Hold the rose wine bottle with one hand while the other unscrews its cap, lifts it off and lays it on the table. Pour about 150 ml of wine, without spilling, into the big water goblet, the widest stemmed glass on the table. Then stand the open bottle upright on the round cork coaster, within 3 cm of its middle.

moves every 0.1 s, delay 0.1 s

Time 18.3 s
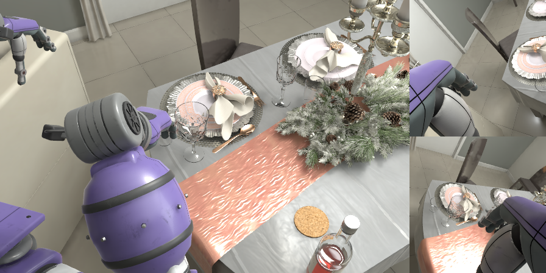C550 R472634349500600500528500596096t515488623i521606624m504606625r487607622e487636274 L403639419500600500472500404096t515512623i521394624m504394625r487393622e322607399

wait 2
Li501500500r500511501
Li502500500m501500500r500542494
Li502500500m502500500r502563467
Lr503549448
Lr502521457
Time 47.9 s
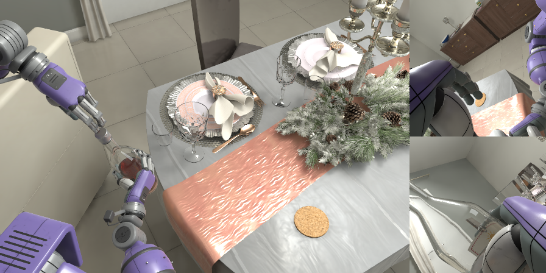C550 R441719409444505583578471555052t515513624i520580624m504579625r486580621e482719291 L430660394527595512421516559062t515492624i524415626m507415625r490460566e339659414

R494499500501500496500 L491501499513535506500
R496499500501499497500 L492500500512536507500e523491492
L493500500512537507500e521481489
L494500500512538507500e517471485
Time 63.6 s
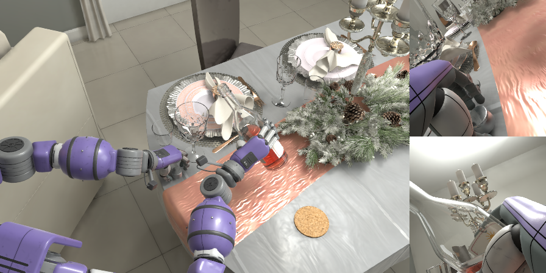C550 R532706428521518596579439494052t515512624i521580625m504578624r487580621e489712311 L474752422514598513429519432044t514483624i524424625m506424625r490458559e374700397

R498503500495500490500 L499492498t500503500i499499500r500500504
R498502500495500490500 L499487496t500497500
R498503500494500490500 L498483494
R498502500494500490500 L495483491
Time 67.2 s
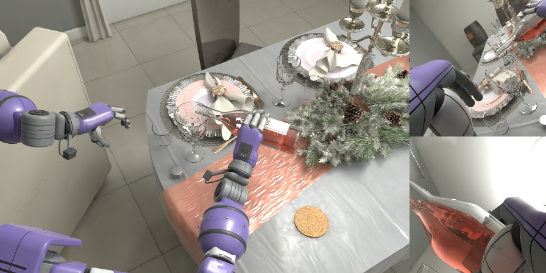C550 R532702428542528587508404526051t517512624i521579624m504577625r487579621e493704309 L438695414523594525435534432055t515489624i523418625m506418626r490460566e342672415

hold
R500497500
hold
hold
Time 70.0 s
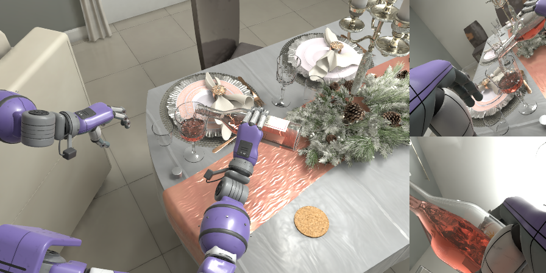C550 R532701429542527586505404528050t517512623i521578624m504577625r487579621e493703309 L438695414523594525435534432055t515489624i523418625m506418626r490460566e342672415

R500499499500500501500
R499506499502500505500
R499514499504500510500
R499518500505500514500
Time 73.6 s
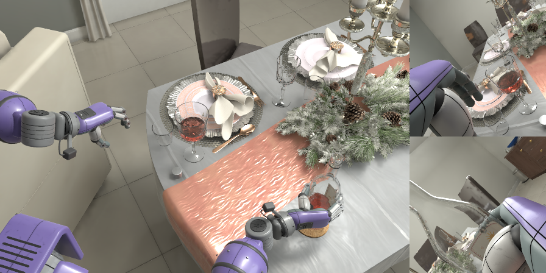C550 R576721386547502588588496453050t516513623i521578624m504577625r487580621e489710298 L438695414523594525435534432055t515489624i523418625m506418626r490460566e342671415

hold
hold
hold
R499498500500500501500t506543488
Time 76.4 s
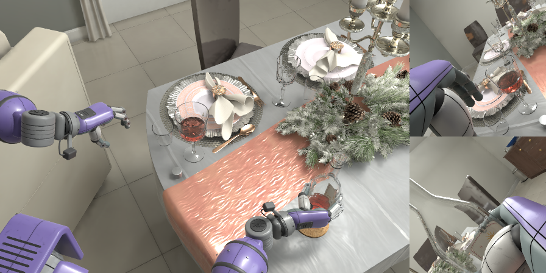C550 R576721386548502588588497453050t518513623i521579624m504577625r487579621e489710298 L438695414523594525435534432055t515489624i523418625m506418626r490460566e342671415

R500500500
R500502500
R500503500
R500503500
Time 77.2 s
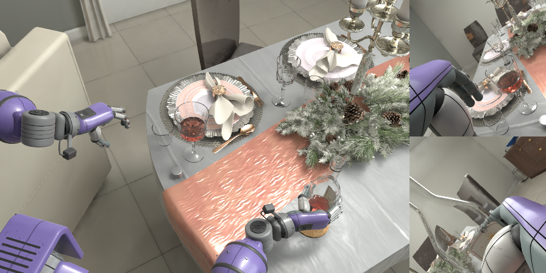C550 R576723386547502588588497453050t517513623i519579624m504577625r487579621e488711298 L438695414523594525435534432055t515489624i523418625m506418626r490460566e342671415

R500498500
R500498499
R500498499
hold
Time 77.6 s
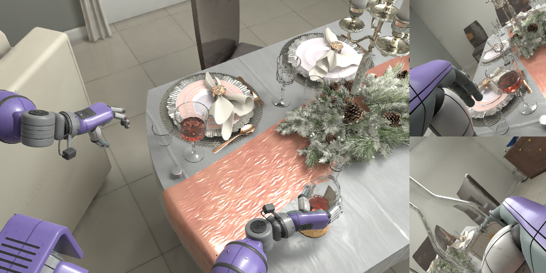C550 R576724386547502588588497453050t518513623i520579624m504577625r487579621e488711298 L438695414523594525435534432055t515489624i523418625m506418626r490460566e342671415

hold
hold
R500500500500500500500t502536492i501478496m500488497r501495499
Rt501514499i500491500m500496499r500498500
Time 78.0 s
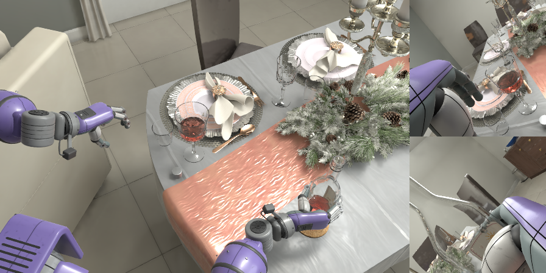C550 R576723386547502588588497453050t518513623i520579624m504577625r487579621e488711298 L438695414523594525435534432055t515489624i523418625m506418626r490460566e342671415

Rt500499500i499500500m500501500r500501500
Ri499501500m500501500
R499500499500500500500t500499500m500502500r500502500
Rt500499500i500501500m500502500r500502500
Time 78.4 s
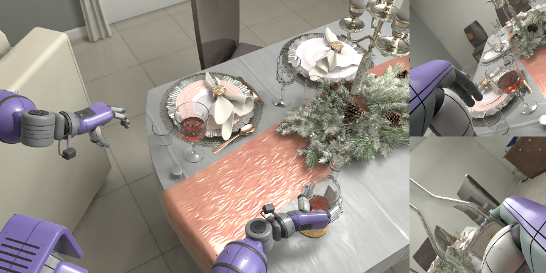C550 R576723386547502588588497453055t517510623i519581624m504579625r487580622e488712299 L438695414523594525435534432055t515489624i523418625m506418626r490460566e342671415

Rt500496500i500503500m500506500r500506500
R500500500t499491501i501511501m500512500r500510500
Rt499484501i502516501m500515500r501514500
Rt499484500i501514501m500517500r501513500
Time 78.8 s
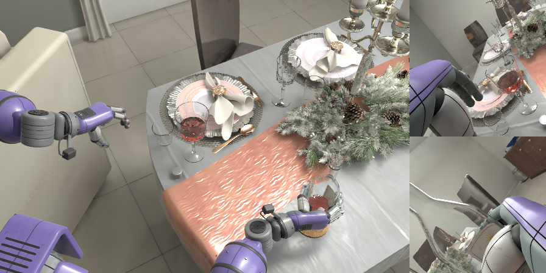C550 R576723386548502588588497452066t517505623i519587625m504586625r487587622e488712298 L438695413523594525435534432055t515489624i523418625m506418626r490460566e342671415

Rt499488499i501512499m500515500r501511500
Rr500508500
Rr500507500
hold
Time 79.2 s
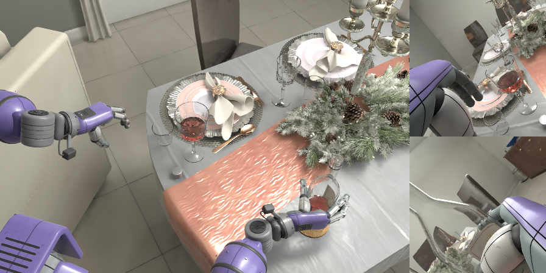C550 R576723386547502588588497453096t515487623i521605625m504605625r488603622e488712298 L438695413523594525435534432055t515489624i523418625m506418626r490460566e342671415

R500500499t499502501
R498500495t500502501
R495499490t499502501
R491498483t499500500
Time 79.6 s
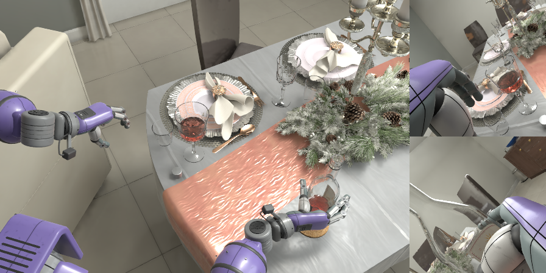C550 R576723385548502588588497452096t515488623i521605624m504606625r488607622e488711297 L438695414523594525435534432055t515489624i523418625m506418626r490460566e342671415

R488497477t500499500
R484496471
R481494466
R481490466
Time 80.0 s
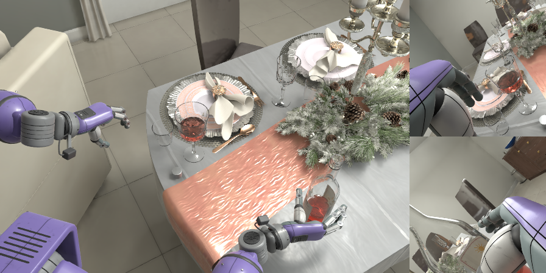C550 R571722376548502588588497452096t515488623i521605624m504606625r488607622e487706287 L438695414523594525435534432055t515489624i523418625m506418626r490460566e342671415

R483485467
R486476472
R489468478
R492469485
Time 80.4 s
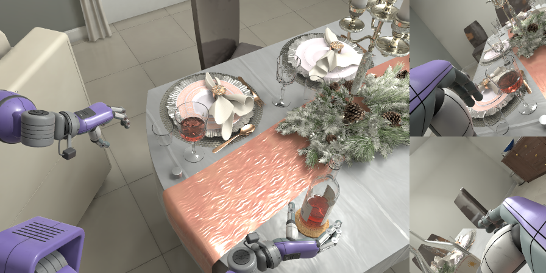C550 R564716363548502588588497452096t515488623i521605624m504606625r488607622e481704272 L438695414523594525435534432055t515489624i523418625m506418626r490460566e342671415

R494476490
R497486495
hold
hold
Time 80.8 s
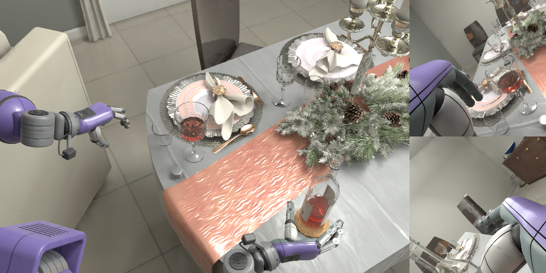C550 R561707359548502588588497452096t515488623i521605624m504606625r488607622e478701266 L438695413523594525435534432055t515489624i523418625m506418626r490460566e342671415

hold
hold
hold
R501501500
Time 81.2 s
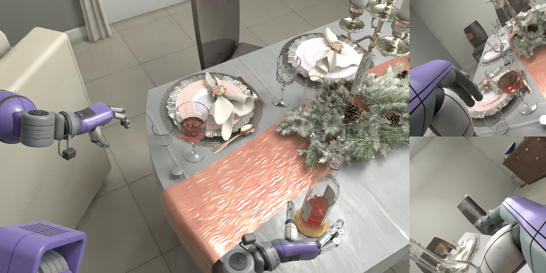C550 R561706359548502588588497452096t515488623i521605624m504606625r488607622e478701266 L438695413523594525435534432055t515489624i523418625m506418626r490460566e342671415

hold
hold
hold
hold
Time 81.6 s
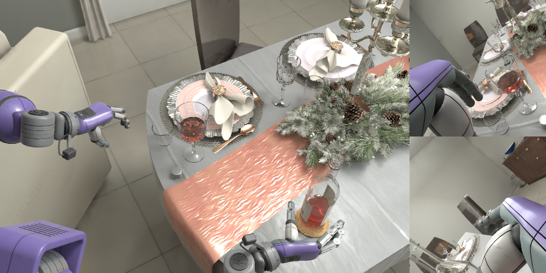C550 R561706359548502588588497452096t515488623i521605624m504606625r488607622e478701266 L438695413523594525435534432055t515489624i523418625m506418626r490460566e342671415

hold
hold
hold
hold
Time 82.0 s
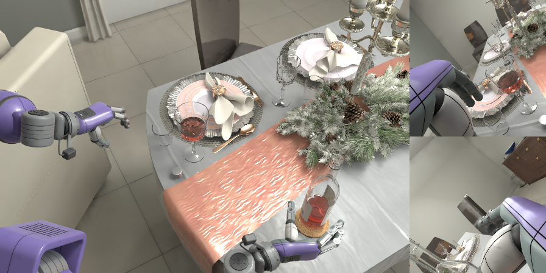C550 R561706359548502588588497452096t515488623i521605624m504606625r488607622e478701266 L438695413523594525435534432055t515489624i523418625m506418626r490460566e342671415

hold
hold
hold
hold
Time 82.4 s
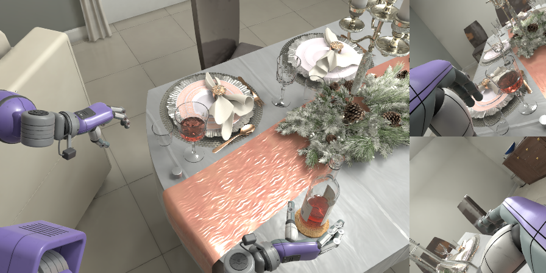C550 R561706359548502588588497452096t515488623i521605624m504606625r488607622e478701266 L438695413523594525435534432055t515489624i523418625m506418626r490460566e342671415

hold
hold
hold
hold
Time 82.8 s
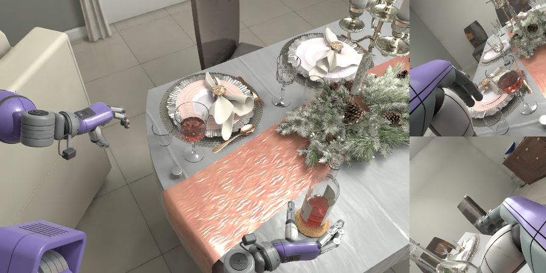C550 R561706359548502588588497452096t515488623i521605624m504606625r488607622e478701266 L438695413523594525435534432055t515489624i523418625m506418626r490460566e342671415

done
